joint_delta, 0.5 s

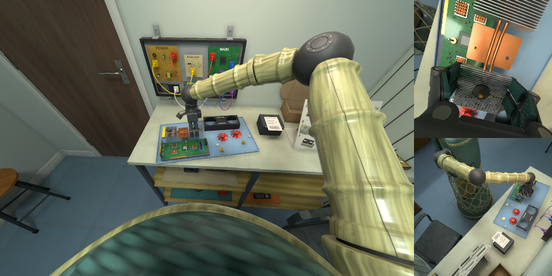R joints 112 -5 58 86 -62 -61 142, 680 259 102, -1 -1 -100, 91 42 -1, 89. Torso joints 715. Camera 127 21 680, 65 18 -74, 27 -96 0

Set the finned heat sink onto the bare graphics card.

R496503499502500510498494
